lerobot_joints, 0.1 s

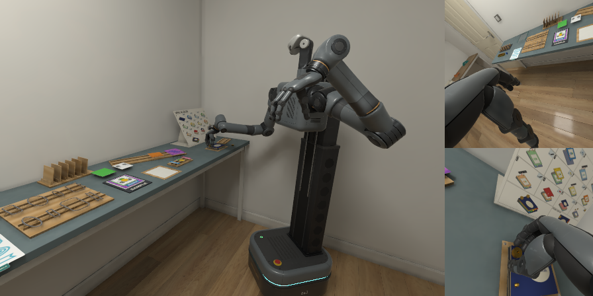R joints -10 32 1 110 -3 -88 74, 445 -487 834, 0 1 -100, 37 -93 -1, 28, tips 17 24 123, 26 69 124, 6 68 124, -13 40 67. L joints -17 66 56 131 83 -98 17, 386 468 1175, 0 0 -100, -100 0 0, 96, tips 17 13 122, 29 -106 123, 6 -107 125, -18 -107 121. Torso joints 673. Base. Camera 765 1084 1257, -25 -93 -27, -97 25 3
{"right_j1.pos": -9.6, "right_j2.pos": 31.9, "right_j3.pos": 0.5, "right_j4.pos": 110.1, "right_j5.pos": -2.9, "right_j6.pos": -88.1, "right_j7.pos": 73.9, "right_grip.pos": 29, "right_thumb_x.pos": 17.4, "right_thumb_y.pos": 24.3, "right_thumb_z.pos": 123.4, "right_index_x.pos": 25.6, "right_index_y.pos": 69.5, "right_index_z.pos": 124.2, "right_middle_x.pos": 5.6, "right_middle_y.pos": 67.5, "right_middle_z.pos": 123.9, "right_ring_x.pos": -13.1, "right_ring_y.pos": 39.7, "right_ring_z.pos": 66.8, "left_j1.pos": -16.9, "left_j2.pos": 65.6, "left_j3.pos": 55.9, "left_j4.pos": 130.8, "left_j5.pos": 82.5, "left_j6.pos": -98.4, "left_j7.pos": 16.9, "left_grip.pos": 100, "left_thumb_x.pos": 16.9, "left_thumb_y.pos": 12.7, "left_thumb_z.pos": 121.9, "left_index_x.pos": 29.1, "left_index_y.pos": -106.0, "left_index_z.pos": 123.5, "left_middle_x.pos": 5.6, "left_middle_y.pos": -106.9, "left_middle_z.pos": 124.6, "left_ring_x.pos": -18.0, "left_ring_y.pos": -107.0, "left_ring_z.pos": 121.0, "t1.pos": 673.3, "forward.pos": 0.0, "left.pos": 0.0, "turn_left.pos": 0.0}

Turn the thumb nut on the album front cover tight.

{"right_j1.pos": -14.4, "right_j2.pos": 35.5, "right_j3.pos": 2.1, "right_j4.pos": 113.2, "right_j5.pos": 3.7, "right_j6.pos": -78.8, "right_j7.pos": 63.3, "right_grip.pos": 11, "right_thumb_x.pos": 18.0, "right_thumb_y.pos": 40.7, "right_thumb_z.pos": 119.4, "right_index_x.pos": 25.1, "right_index_y.pos": 63.4, "right_index_z.pos": 123.2, "right_middle_x.pos": 5.6, "right_middle_y.pos": 60.6, "right_middle_z.pos": 121.9, "right_ring_x.pos": -13.1, "right_ring_y.pos": 40.2, "right_ring_z.pos": 64.8, "left_j1.pos": -16.9, "left_j2.pos": 65.5, "left_j3.pos": 56.0, "left_j4.pos": 130.9, "left_j5.pos": 82.6, "left_j6.pos": -98.4, "left_j7.pos": 17.0, "left_grip.pos": 100, "left_thumb_x.pos": 16.9, "left_thumb_y.pos": 12.7, "left_thumb_z.pos": 121.9, "left_index_x.pos": 29.1, "left_index_y.pos": -106.0, "left_index_z.pos": 123.5, "left_middle_x.pos": 5.6, "left_middle_y.pos": -106.9, "left_middle_z.pos": 124.6, "left_ring_x.pos": -18.0, "left_ring_y.pos": -107.0, "left_ring_z.pos": 121.0, "t1.pos": 673.3, "forward.pos": 0.0, "left.pos": 0.0, "turn_left.pos": 0.0}
